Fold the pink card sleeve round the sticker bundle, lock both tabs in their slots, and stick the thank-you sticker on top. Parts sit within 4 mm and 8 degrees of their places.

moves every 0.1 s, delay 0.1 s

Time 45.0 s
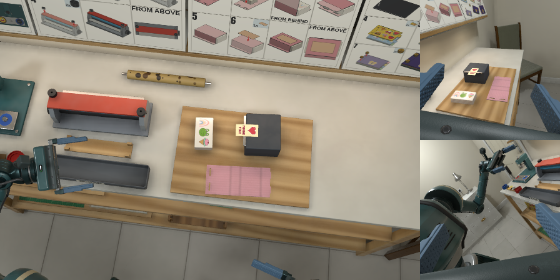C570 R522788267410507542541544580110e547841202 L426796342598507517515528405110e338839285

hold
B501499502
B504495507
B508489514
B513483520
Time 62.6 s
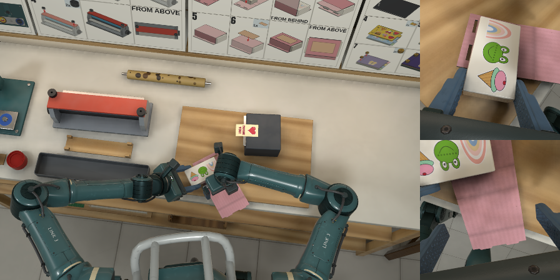C570 R518860335499600502589500547110e592809313 L490868353566568533545501410057e390798317

R517525467506500504500
R509527483506500504500
R502523495506500503500
R499513500
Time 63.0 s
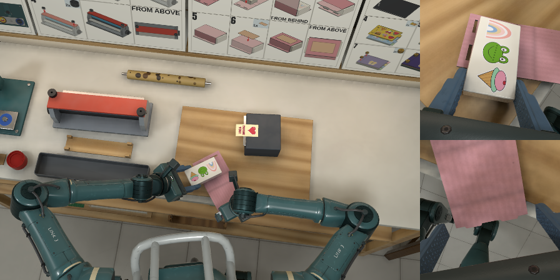C570 R523869324494599511589500546110e600813305 L490868353565568533545501410057e390798317

hold
hold
hold
R501500501500500500490
R501500501500500500480
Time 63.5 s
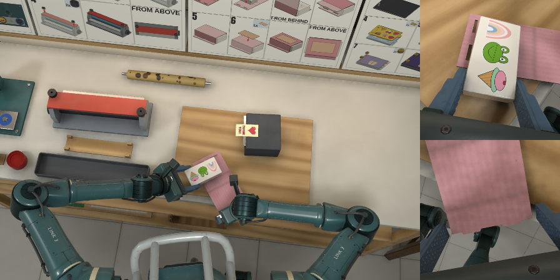C570 R523872324493599514589500546110e601815303 L490868353566568533545501410057e390798317

R501500501
hold
hold
R500498501
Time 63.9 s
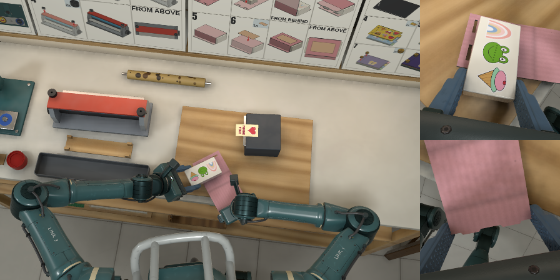C570 R523872325493599514589500546095e601814303 L490868353566568533545501410057e390798317

R500490502
R498481503
R496473507
R494468511
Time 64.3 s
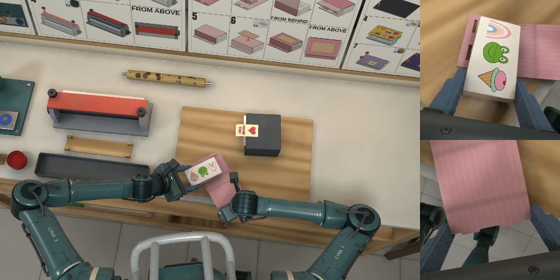C570 R523865326494599513589500547096e600812305 L491868353566568533545500410057e390798317

R491466516
R489467520
R487470525
R486474526
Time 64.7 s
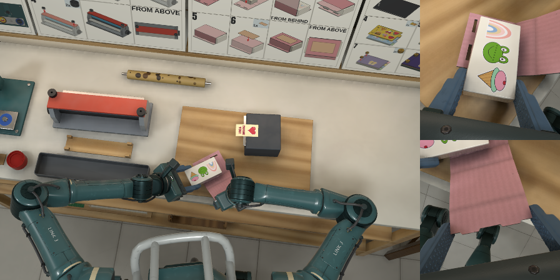C570 R519853332493599513589500546096e597807310 L491868353566568533545500411057e390798317

R491485517
R496493507
R500498501501500501500
L500502500500500501500
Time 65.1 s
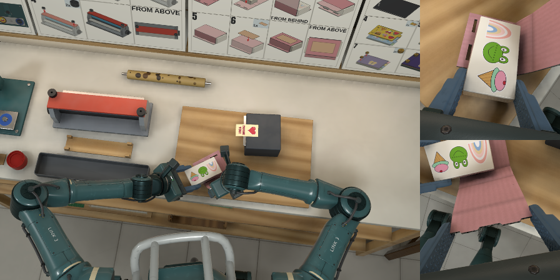C570 R516848338493599514589500546095e592804314 L491868353566568533545500411057e390798317

R499498502
R493493512498500499500
R487489524495500498500
R482489533493500497500
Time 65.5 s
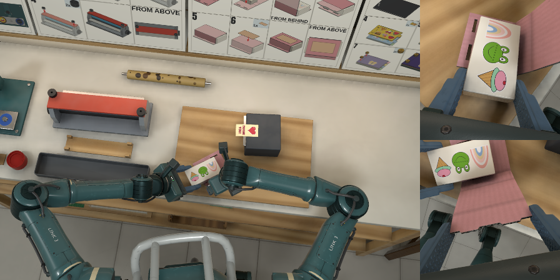C570 R514846343495599510589500546096e588802317 L491868353566568533545500411057e390798317

R481494536493500496500
R480501537493500496500
R481508536493500496500
R483515533493500496500
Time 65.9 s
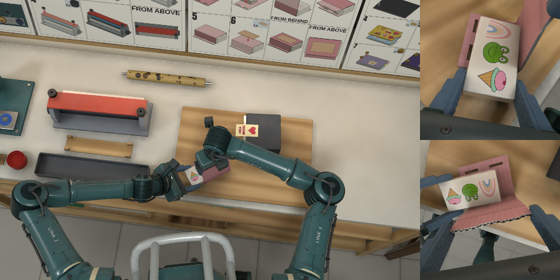C570 R506846358501600497589500546096e571800325 L490868353565568534546501411057e390798317

R485521529493499496500
R488525524494499497500
R490528520494499497500
R492529515495500497500
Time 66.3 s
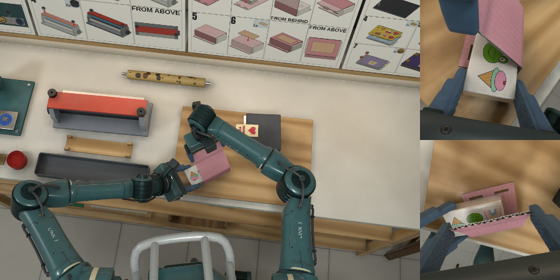C570 R500855368507599487589500546096e554801327 L490868353565568534546501411057e390798317

R495528511495500498500
R497525508497500499500
R498521506
R499512504
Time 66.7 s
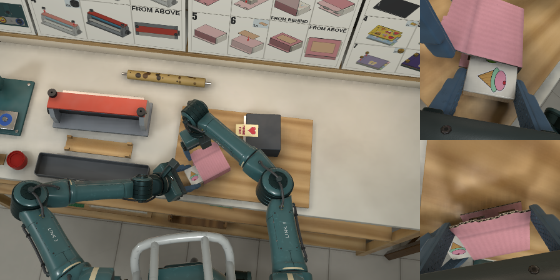C570 R499865371510598481588500547096e543804327 L490868353565568534546501411057e390798317

R499505502
hold
hold
hold
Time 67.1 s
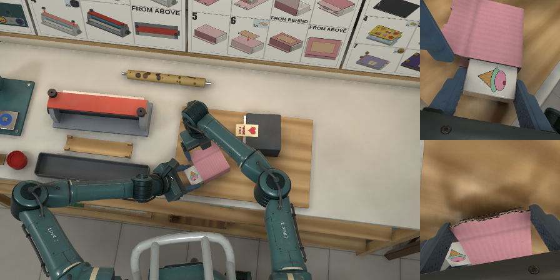C570 R499866371510598481588500547095e543805326 L490868353565568534546501411057e390798317

R500501501 L502500497499500500500
R501501500 L503499496499498500514
L502499497499498500507
hold
hold
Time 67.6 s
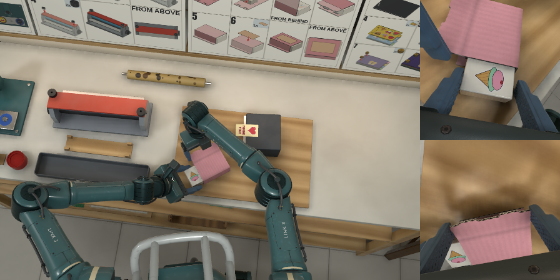C570 R499866371509598482588500547095e544805326 L491868352564569535548500413064e389800317

L498500499
L486500494
L475500490
L481499492
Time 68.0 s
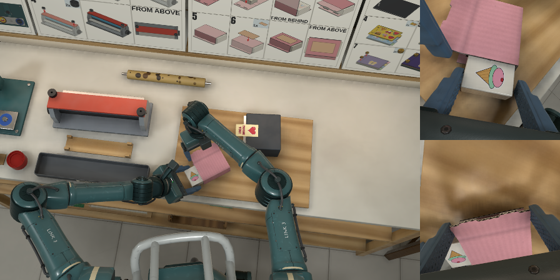C570 R499866371509598482589500546095e544805326 L487868351564569535548500412064e385799313

L493499497500501499500e495495496
Le500495501
L500501501500500500478
hold
